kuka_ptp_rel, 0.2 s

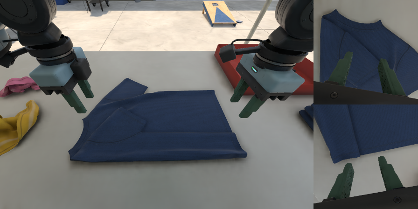R joints 143 50 -89 117 108 -98 -23, 446 -219 111, -5 0 -100, 100 1 -5, 44. L joints 142 45 -89 114 108 -98 -20, 459 193 114, -5 -1 -100, 100 1 -5, 46. Torso joints 248. Base. Head 0 50. Camera 238 0 363, 64 0 -77, 0 -100 0

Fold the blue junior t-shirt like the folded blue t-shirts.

R: PTP_REL {A1 -0.25, A2 -1.75, A3 -1.41, A4 -4.10, A5 -1.71, A6 0.85, A7 -2.73}
L: PTP_REL {A1 -0.80, A2 -4.18, A3 -0.88, A4 -6.93, A5 -2.04, A6 0.48, A7 -3.06}
